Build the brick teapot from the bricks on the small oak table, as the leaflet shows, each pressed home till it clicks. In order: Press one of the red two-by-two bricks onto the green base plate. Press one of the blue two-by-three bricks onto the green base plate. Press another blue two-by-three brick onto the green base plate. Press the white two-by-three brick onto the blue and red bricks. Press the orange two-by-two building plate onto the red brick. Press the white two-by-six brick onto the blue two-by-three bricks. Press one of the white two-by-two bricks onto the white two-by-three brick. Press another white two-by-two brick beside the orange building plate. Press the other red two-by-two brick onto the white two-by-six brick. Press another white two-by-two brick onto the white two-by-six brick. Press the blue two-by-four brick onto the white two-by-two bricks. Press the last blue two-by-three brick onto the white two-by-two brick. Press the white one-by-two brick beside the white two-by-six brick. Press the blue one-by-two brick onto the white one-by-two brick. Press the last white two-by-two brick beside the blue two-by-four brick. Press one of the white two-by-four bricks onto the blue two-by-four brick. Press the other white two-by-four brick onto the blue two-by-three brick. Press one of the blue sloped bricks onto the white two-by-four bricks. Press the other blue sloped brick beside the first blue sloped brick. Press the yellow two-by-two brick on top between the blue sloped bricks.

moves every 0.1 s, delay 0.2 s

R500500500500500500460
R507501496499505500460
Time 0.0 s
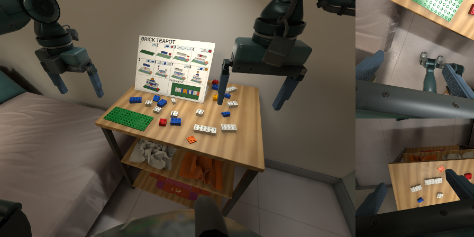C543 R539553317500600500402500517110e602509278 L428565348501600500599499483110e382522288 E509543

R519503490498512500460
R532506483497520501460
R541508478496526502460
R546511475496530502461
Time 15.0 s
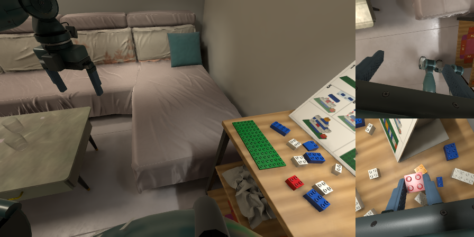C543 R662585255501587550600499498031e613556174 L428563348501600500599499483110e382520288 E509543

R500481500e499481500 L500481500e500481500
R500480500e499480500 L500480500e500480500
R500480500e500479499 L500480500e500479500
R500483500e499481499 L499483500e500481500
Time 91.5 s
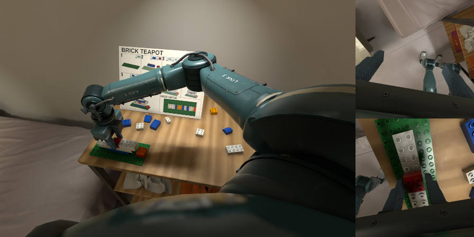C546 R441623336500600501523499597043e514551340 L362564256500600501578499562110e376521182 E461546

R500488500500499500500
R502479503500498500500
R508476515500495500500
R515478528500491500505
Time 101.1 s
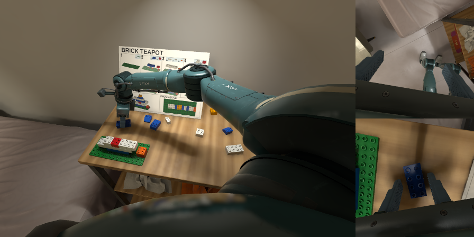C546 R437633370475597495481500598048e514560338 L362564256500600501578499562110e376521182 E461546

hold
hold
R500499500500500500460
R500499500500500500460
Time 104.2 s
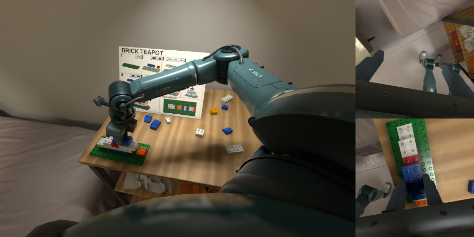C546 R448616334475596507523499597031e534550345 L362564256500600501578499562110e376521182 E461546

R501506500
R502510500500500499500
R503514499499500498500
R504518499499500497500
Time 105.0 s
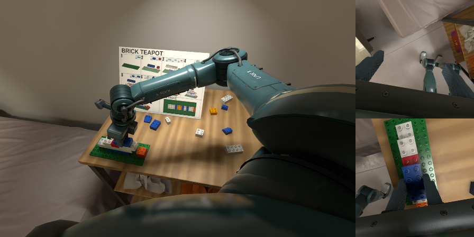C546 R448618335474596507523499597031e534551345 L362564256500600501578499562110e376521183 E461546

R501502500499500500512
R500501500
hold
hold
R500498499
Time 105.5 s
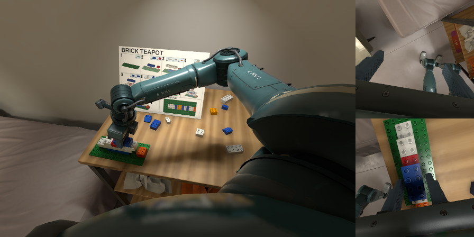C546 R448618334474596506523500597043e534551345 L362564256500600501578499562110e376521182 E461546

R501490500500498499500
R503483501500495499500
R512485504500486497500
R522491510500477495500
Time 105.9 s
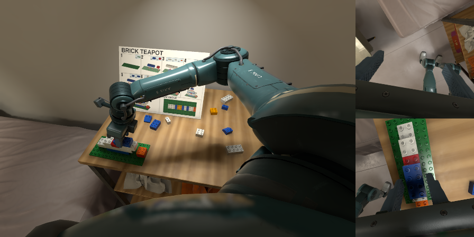C546 R449614334475597505519500598043e535549345 L362564256500600501578499562110e376521182 E461546

R528496516500473495500
R530498521501472495500
R529500525501472495500
R526503529501472495500
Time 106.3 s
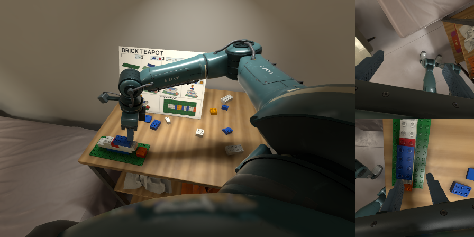C546 R462612342483598497475499597043e544546346 L362564256500600501578499562110e376521182 E461546

R523505533503472495500
R519507534504472495500
R515511535504472495500e494497501
R510515534504472496500e490500501
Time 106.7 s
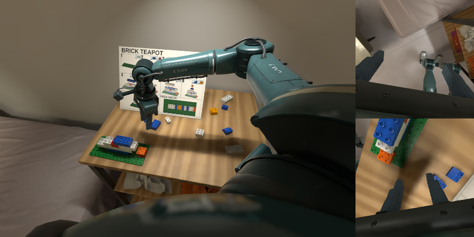C546 R471613354491599495442499581043e548545345 L362564256500600501578499562110e376521182 E461546

R506519529504473497500
R503524521504475497500
R501523512504482498500
R499518505503489499500
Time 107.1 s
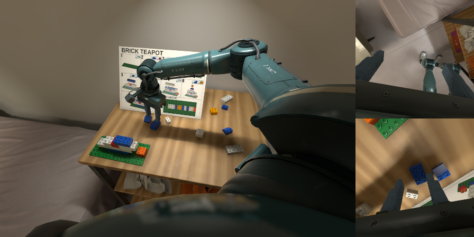C546 R474622367499600498414500552043e543547346 L362564256500600501578499562110e376521182 E461546

R500510502501494499500
R500503500500498500500
hold
hold
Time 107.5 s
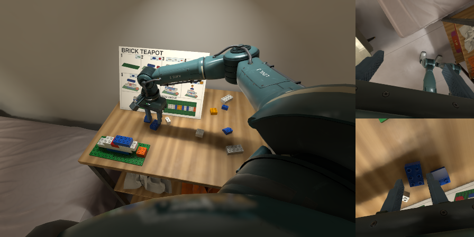C546 R474627368500600500409500542043e542549345 L362564256500600501578499562110e376521182 E461546

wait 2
R500502500
R500504501501501499500
R500508500
R500511500500500500500
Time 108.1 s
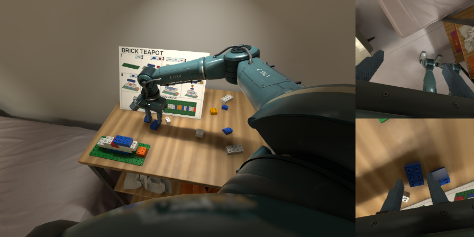C546 R474627368500600500409500543043e541549345 L362564256500600501578499562110e376521182 E461546

R501513500
R500512500
R499509500
R500506500
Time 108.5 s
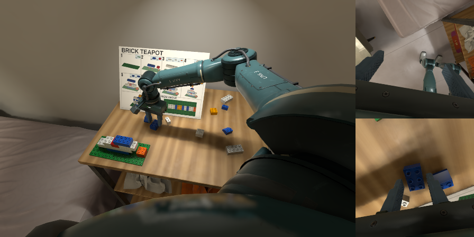C546 R474632368501600500410500543043e540552345 L362564256500600501578499562110e376521182 E461546

hold
hold
R500500500500500500460
R500500500500500500460
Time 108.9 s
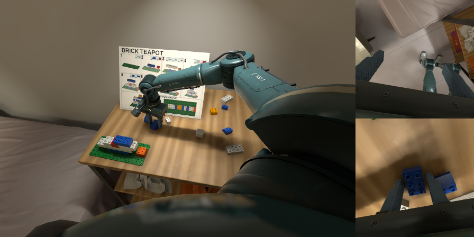C546 R474634369500600501410500543043e540553345 L362564256500600501578499562110e376521182 E461546

R500500500500500500460
R500500500500500500466
hold
hold
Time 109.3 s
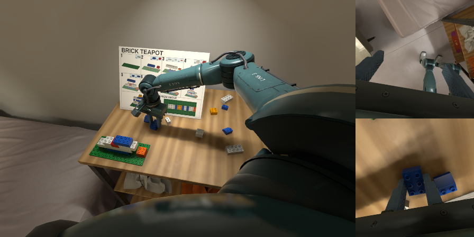C546 R474634369500600501410500543031e540553345 L362564256500600501578499562110e376521182 E461546

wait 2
R498487500500505500500
R495474499500511500500
R484468496500519500500
R472469492500527500500
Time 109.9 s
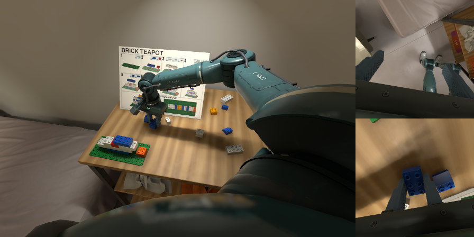C546 R473627368500600501415500553031e540550345 L362564256500600501578499562110e376521182 E461546

R462473487500530500500
R458477481499531500500
R458480474500531500500
R459483469500531500500
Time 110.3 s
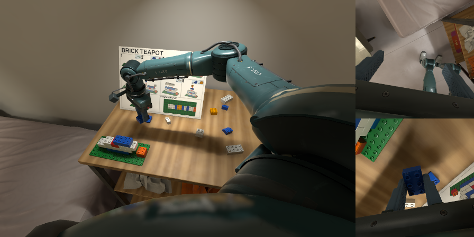C546 R458616363500600500443500582031e529546345 L362564256500600501578499562110e376521182 E461546

R462486466500531500500e467492492
R466489463500531500500
R473492463500531500500
R480495466500529501500
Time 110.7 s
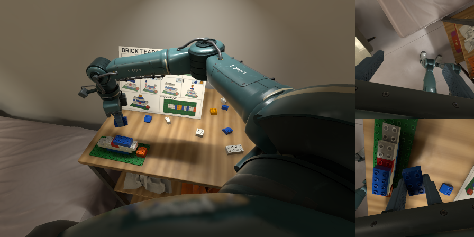C546 R441610348501600500487500599031e514543342 L362564256500600501578499562110e376521182 E461546

R488504477500522501500
R495510488500514500500
R499509496499507500500
hold
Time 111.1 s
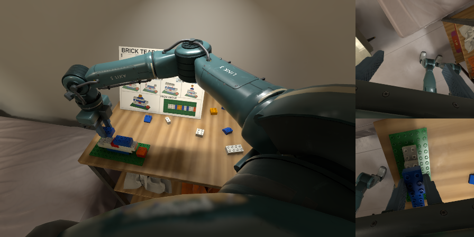C546 R435611338500600501520499598031e508544339 L362564256500600501578499562110e376521182 E461546

R500500500
hold
hold
R500502500
R501504500500501500500
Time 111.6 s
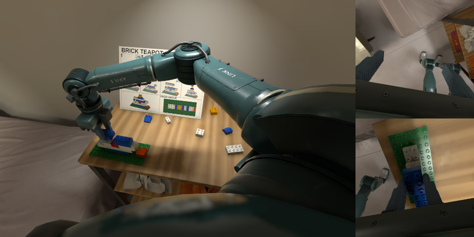C546 R435612337500600500522500598031e508545339 L362564256500600501578499562110e376521182 E461546

R501508500
R501511500
R501510500
R501508500
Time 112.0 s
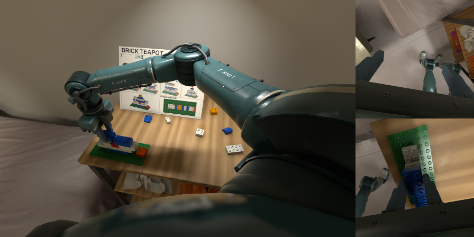C546 R435616337500600500523500597031e509547339 L362564256500600501578499562110e376521182 E461546

R501505500
R501504500
R501506500500500499500
R501509500
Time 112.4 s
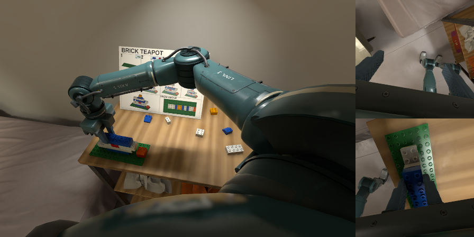C546 R435617337500600500523500597031e509548339 L362564256500600501578499562110e376521182 E461546

R502512500
R503515500499500499500
R503513500
R503513500500500498500
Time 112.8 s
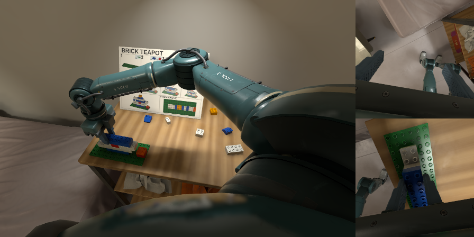C546 R435618338500600500523500597031e508548339 L362564256500600501578499562110e376521183 E461546

hold
hold
R502507500500500499500
R501502500500500500512
R500501500
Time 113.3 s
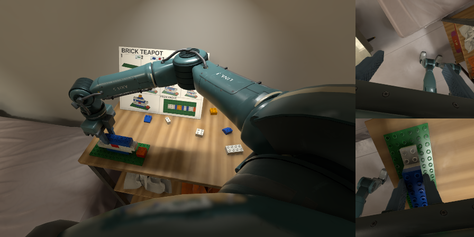C546 R435618338500600501523499597031e508548339 L362564256500600501578499562110e376521182 E461546

hold
hold
R500497500
R502487501500498500500
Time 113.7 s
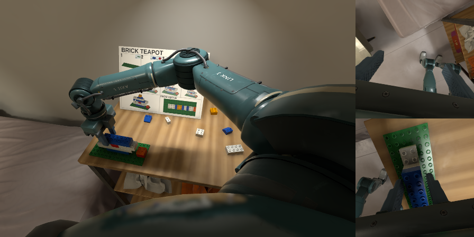C546 R435619337500600501523499597043e508548339 L362564256500600501578499562110e376521182 E461546

R506477504500496500500
R519476514500491500500
R534481525500486500505
R542489530500485500500
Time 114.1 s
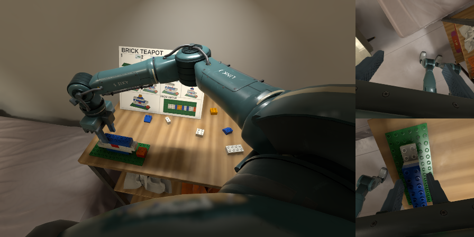C546 R437612339500600501518499598043e513544341 L362564256500600501578499562110e376521182 E461546

R544495531500486500500
R544499532500487500500
R543501532500488500500
R544505531500488500500
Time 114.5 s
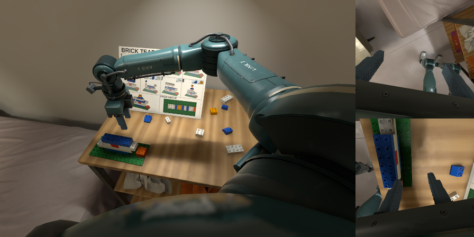C546 R456608352500600501496499600048e532542346 L362564256500600501578499562110e376521182 E461546

R544509531500487499500
R542514531500487499500e531500498
R539520529500487500500
R531526523500487500500
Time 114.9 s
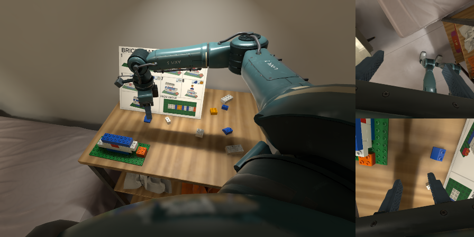C546 R476610365500600500477500597048e548542346 L362564256500600501578499562110e376521182 E461546

R523531516500488500500
R512528509500492500500
R504522503500495500500
R500512500
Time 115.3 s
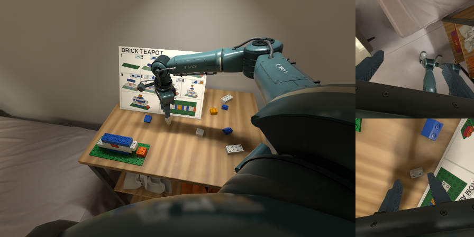C546 R489623374500600500459500591048e554547344 L362564256500600501578499562110e376521182 E461546

R500504500
hold
hold
R500506500500500499500
R500512500
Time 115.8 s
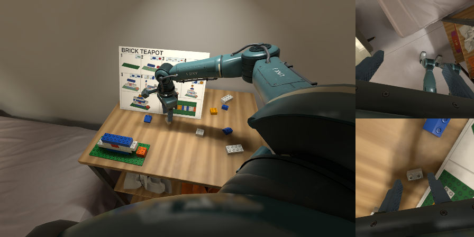C546 R489627375500600500457500590048e553548344 L362564256500600501578499562110e376521182 E461546

R499514500
R499514500
R500510500
R500506500
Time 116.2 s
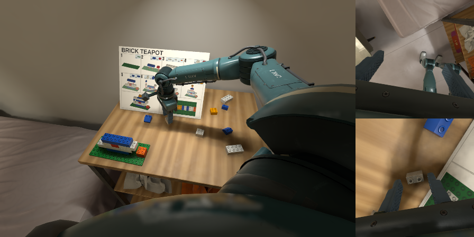C546 R489631375501600500457500590048e551550344 L362564256500600501578499562110e376521182 E461546

hold
R500501500
R500500500501500500460
R500500500500500500460
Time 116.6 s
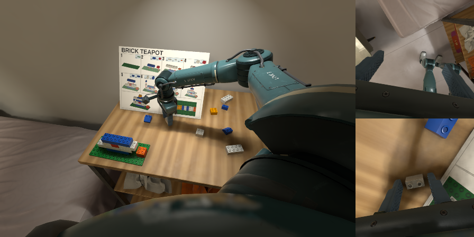C546 R489634375501600500456500590048e551551344 L362564256500600501578499562110e376521182 E461546

R500499500500500500460
R500500500500500500466
hold
hold
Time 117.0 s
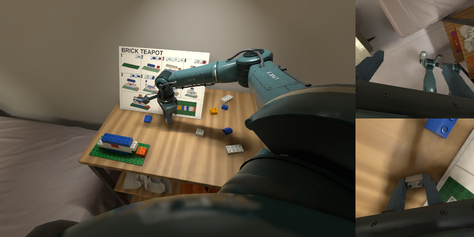C546 R489634375501600500456500590031e551551344 L362564256500600501578499562110e376521182 E461546

hold
hold
R500487500500502500500
R498474501500505500500
R489464502500510500500
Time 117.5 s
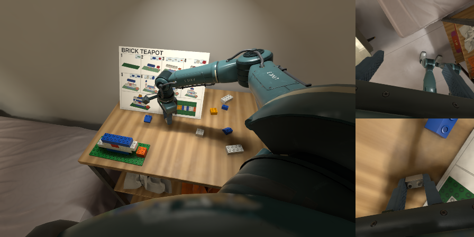C546 R489632374501600500458500591031e552550344 L362564256500600501578499562110e376521182 E461546

R478460503500515500500
R467463503500517500500
R459470501500517500500
R453477497500517500500
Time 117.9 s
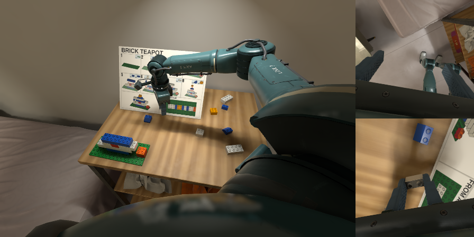C546 R480615376500600500477500597031e546545346 L362564256500600501578499562110e376521182 E461546

R451483493500517500500e455493498
R451488488500517500500e454493495
R452492483500516500500
R454496478500515500500
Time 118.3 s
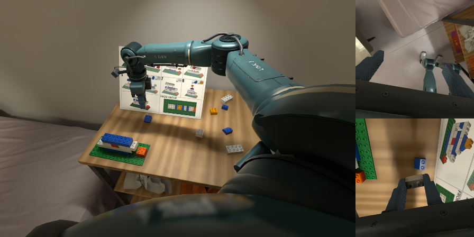C546 R458607373500600500503500600031e527542345 L362564256500600501578499562110e376521182 E461546

R455498473500514501500
R458501468500509501500
R462504464
R467508461
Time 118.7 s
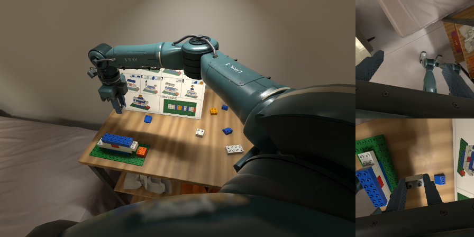C546 R438607362500600500523500597031e509543340 L362565256500600501578499562110e376521182 E461546

R472512460
R479517463
R485521470
R492522482
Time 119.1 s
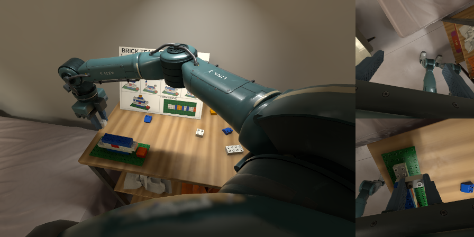C546 R425612345500600500523500597031e499546334 L362565256500600501578499562110e376521182 E461546

R497519493
R500511499
hold
hold
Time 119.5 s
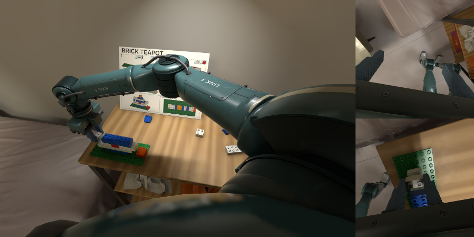C546 R423620340500600500523500597031e496550332 L362565256500600501578499562110e376521182 E461546

R500502500
R500504500
R500505500
R500505500
R500505500
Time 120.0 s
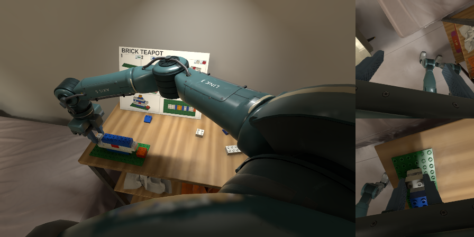C546 R423621340500600500523500597031e496550331 L362565256500600501578499562110e376521182 E461546

R500505500
hold
R500502500
hold
